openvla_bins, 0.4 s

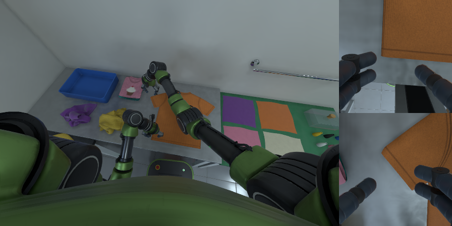R -134 -154 856, 0 47 88, 98 16 -8, 45, tips 0 -32 145, 12 30 146, -12 30 146. L -99 137 725, 0 47 88, 98 16 -8, 45, tips 0 32 145, 12 -31 147, -12 -31 147. Base. Head 5 62. Camera 784, 0 -47 -88

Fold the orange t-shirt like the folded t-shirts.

128 130 132 128 130 131 73 128 132 128 128 125 128 128 125 128 128 129 131 128 128 128 72 128 124 128 128 132 128 128 132 128 128 128 128 128 128
